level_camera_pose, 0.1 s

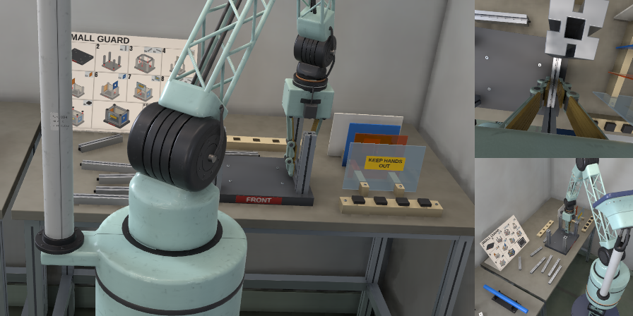R 243 831 1682, 0 100 0, 100 0 8, 19. Base. Camera 888, 4 44 90, 100 -9 0
R561708671500600500600500508019 B500500500

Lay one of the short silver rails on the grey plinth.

R561708671500600500600500508030
